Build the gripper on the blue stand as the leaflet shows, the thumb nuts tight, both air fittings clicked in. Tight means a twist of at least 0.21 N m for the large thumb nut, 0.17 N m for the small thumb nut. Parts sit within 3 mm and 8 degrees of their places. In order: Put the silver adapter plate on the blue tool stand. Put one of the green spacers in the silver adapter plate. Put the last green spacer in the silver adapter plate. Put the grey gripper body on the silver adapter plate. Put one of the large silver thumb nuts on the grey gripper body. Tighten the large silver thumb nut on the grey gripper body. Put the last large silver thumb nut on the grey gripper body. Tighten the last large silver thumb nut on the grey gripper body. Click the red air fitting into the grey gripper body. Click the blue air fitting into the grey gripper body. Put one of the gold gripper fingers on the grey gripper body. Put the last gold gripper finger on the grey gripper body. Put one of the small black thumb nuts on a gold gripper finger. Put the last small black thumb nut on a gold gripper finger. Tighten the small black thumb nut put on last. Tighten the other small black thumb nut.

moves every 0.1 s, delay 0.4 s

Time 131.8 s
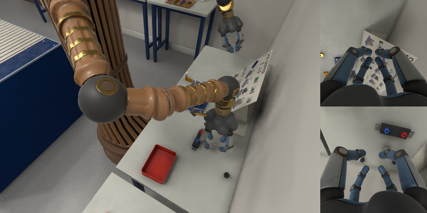C551 R558684349504598482592503539053t500459679i532500679m500531679r468500679e463582322 L610657491546584472575480563019t500519679i520500679m500481679r481500679e556562607

R504513509507505500500t500503499i496500498m500496498r504500498 L523496527498485488500
R503510507505504500500t500511497i490500495m500490495r511500495 L517497520499490491500
R501506504t500515493i484500490m500484490r516500490 L510498512500494494500
Rt500497502i509500504m500509504r491500504
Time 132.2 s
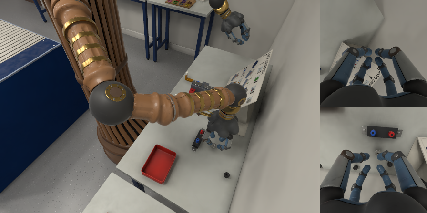C551 R561690354500600494595502530037t500469678i526500678m500526678r474500678e466588325 L624654506570569482547474584019t500519679i520500679m500481679r481500679e544578615

R498500500
Rt500489506
hold
hold
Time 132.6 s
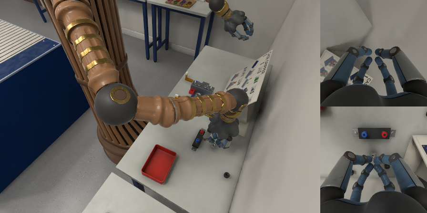C551 R562694357500600499597501525010t500483673i512499671m500512671r488499671e467592327 L631653515579561491533471590019t500519679i520500679m500481679r481500679e539587616

hold
R499500499 L498499498
hold
hold
hold
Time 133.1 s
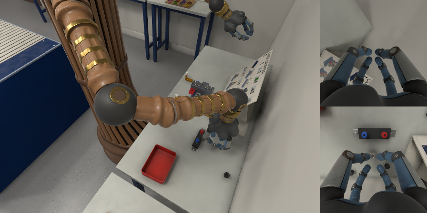C551 R562694357500600499597500525036t500472679i528500678m500527679r472500679e467592327 L631653514579561491533470590019t500519679i520500679m500481679r481500679e539587616

R497508499
R497516498
R497521498
R498520499 L499499499
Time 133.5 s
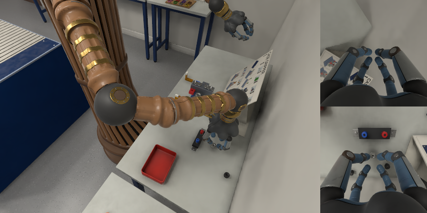C551 R562694357500600499597500525036t500472679i528500679m500527679r472500679e467592327 L631653514579561491533470590019t500519679i520500679m500481679r481500679e539588615

R497516500e503507505
R498510500e503504504
R499504499e503502503
hold
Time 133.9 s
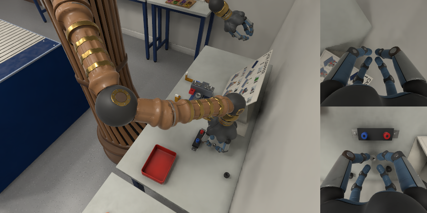C551 R562701356500600500597501525036t500472679i528500679m500528679r472500679e467597329 L631653514579561491533470590019t500519679i520500679m500481679r481500679e539588615

hold
hold
Rt500505500i495500500m500495500r505500500
Rt500510500i490500500m500490500r510500500
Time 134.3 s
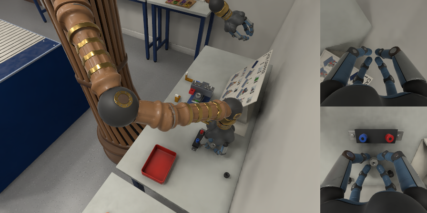C551 R562705356500600499597500525036t500472679i528500679m500528679r472500679e467597330 L631653514579561491533470590019t500519679i520500679m500481679r481500679e539587615

Rt500503499i496500498m500496498r505500498
Rt500501500i499500500m500499500r501500500
Rt500503498i496500498m500496498r504500498
Rt500508497i490500496m500490496r510500496
Rt500511495i485500493m500485493r515500493
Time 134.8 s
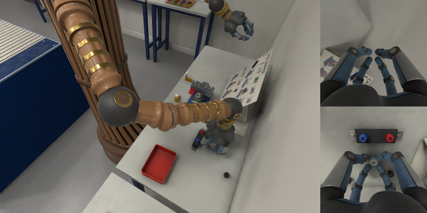C551 R562705356500600499597500525025t500478679i523500679m500523679r478500679e467597330 L631653514579561491533470590019t500519679i520500679m500481679r481500679e539587615

Ri485500492m500485492r515500492
Ri485501493r514500493
Rm499485493
hold
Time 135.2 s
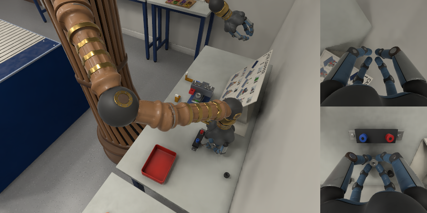C551 R562705356500600499597500525023t500479678i522500678m501522678r479500678e467597330 L631653514579561491533470590019t500519679i520500679m500481679r481500679e539587615

hold
R499493500
R499482500
R497472507
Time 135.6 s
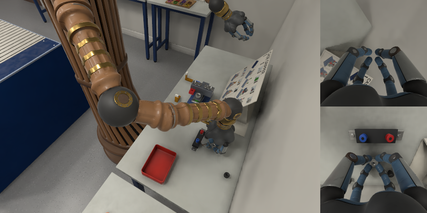C551 R562705356500600499597500525022t500480678i521500678m501521678r479500678e467597330 L631653514579561491533470590019t500519679i520500679m500481679r481500679e539587615

R493467521501500500500e501486494
R490468534e503487496
R489470541e506490499
R489473545e509492502
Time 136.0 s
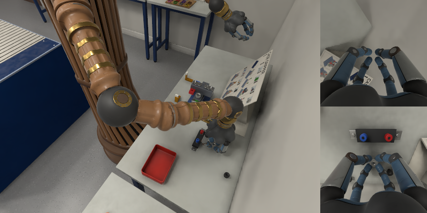C551 R562700356500600499597500525022t500479678i521500678m500521679r479500678e466594328 L631653514579561491533470590019t500519679i520500679m500481679r481500679e539587615

R489474545e512494504
R489475545e514494505
R488476545
R489477547
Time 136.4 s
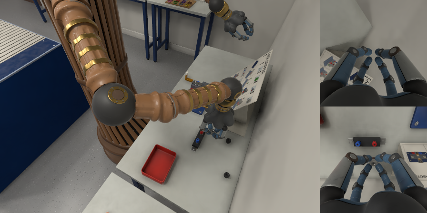C551 R558688369500600500597500525022t500479678i521500678m500521679r479500678e467590327 L631653514579561491533470590019t500519679i520500679m500481679r481500679e539588615

R492478548
R496481549e528497517
R499484550e532497521
R503487550e534500525
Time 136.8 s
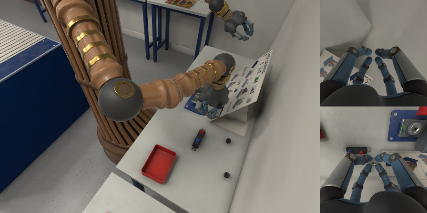C551 R554676391500600500597500525022t500479678i521500678m500521679r479500678e473587329 L631653514579561491533470590019t500519679i520500679m500481679r481500679e539588615

R508491550e535502529
R512495550e535504533
R514499550e535505537
R514506547e532507538
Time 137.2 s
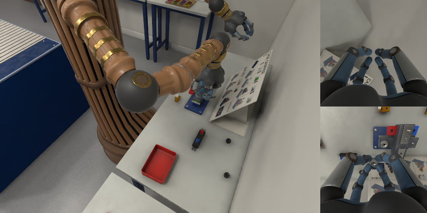C551 R553668413500600500597500525022t500479678i521500678m500521679r479500678e486586337 L631653514579561491533470590019t500519679i520500679m500481679r481500679e539588615

R514512543e527509537
R510519531
R504525515
R500525503
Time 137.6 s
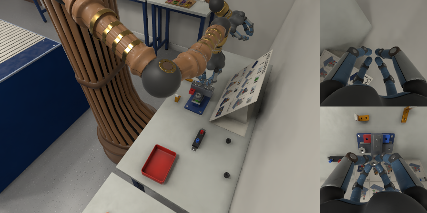C551 R559667435499600500597501525022t500479678i521500678m500521679r479500678e501588353 L631653514579561491533470590019t500519679i520500679m500481679r481500679e539588615

R498519498
R498512498
hold
hold
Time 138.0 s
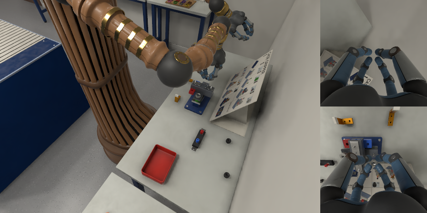C551 R564677447499600500597501525022t500479678i521500678m500521679r479500678e506594361 L631653514579561491533471590019t500519679i520500679m500481679r481500679e539588615

hold
hold
R499500498
R500501498
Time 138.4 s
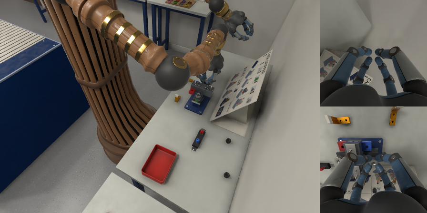C551 R563681446499600500597500525022t500479678i521500678m500521679r479500678e505596361 L631653514579561491533470590019t500519679i520500679m500481679r481500679e539588615

R499503499
R499503499
R499503499i485501492m500485492r514499493
R498503500e502499502
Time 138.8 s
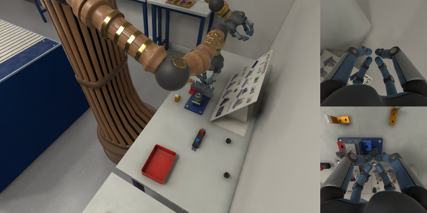C551 R564681446500600500597500525022t500479678i521500678m500521679r479500678e505596361 L631653514579561491533470590019t500519679i520500679m500481679r481500679e539588615

R498503500
hold
hold
Rt500505498i493500496m500492496r507500497
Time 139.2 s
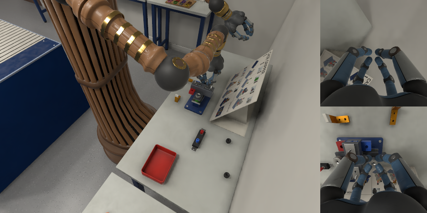C551 R564683446500600500597500525022t500479678i521500678m500521678r479500678e505596361 L631653514579561491533470590019t500519679i520500679m500481679r481500679e539588615

Rt500501500i499500500m500500501r500501500
Rt500499500i501500500m500501500r499500500
R499501499t500499500i501500500m500502500r498500500
Rt500498499i502500499m500502499r497500499
Rr497500500
R499501499
Rt500499500m500501500r496500501
hold
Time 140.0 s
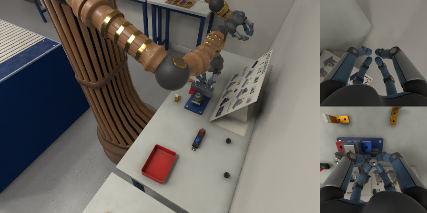C551 R564683446500600500597500526026t500477679i523499679m500523679r479500678e505596361 L631653514579561491533470590019t500519679i520500679m500481679r481500679e539588615

Rr495500501
R498498499r495500502
R498494499r494500502
R499491499
R499489499m500501500r499500500
R498491499i501501501r501500500
R498495500
